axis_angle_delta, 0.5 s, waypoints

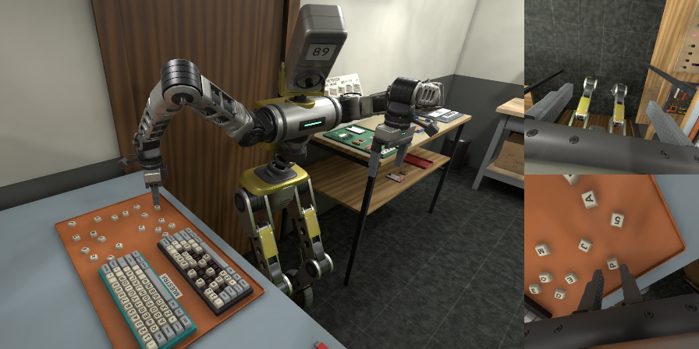R -74 -490 47, 1 1 -100, -96 29 -1, 25. L 398 13 243, 0 0 -100, 0 -100 0, 110. Base. Camera 822 -720 619, -71 52 -47, 57 82 4

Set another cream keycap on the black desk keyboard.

right position: -0.7 0.0 -0.8; rotation: -0.17 0.10 0.98 2.5
left position: 0.1 -0.1 0.0
base: 0.0 0.0 -0.1
